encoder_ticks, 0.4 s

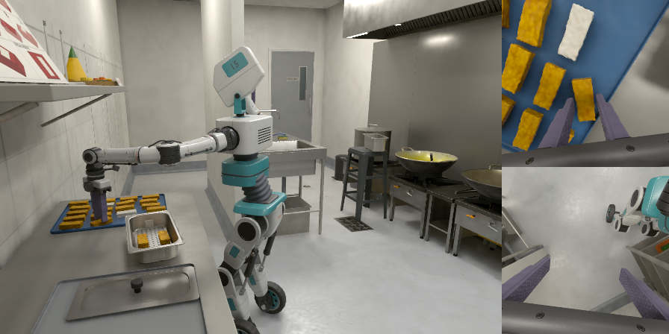R joints 153 -17 89 90 28 106 97, 233 -451 423, 0 0 -100, 0 100 0, 128. L joints 76 83 -77 66 -91 88 -118, 388 652 36, 0 0 -100, -98 19 0, 41. Torso joints 351. Base. Camera -719 1567 555, 41 -88 -23, -91 -42 -1
3787,1857,3064,3068,2367,3249,3155,128,2911,2992,1170,2803,1015,3050,707,41,351,0,0,2048

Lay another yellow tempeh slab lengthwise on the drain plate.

3787,1857,3063,3068,2367,3249,3155,128,2903,2992,1167,2803,1018,3040,707,41,351,0,0,2048
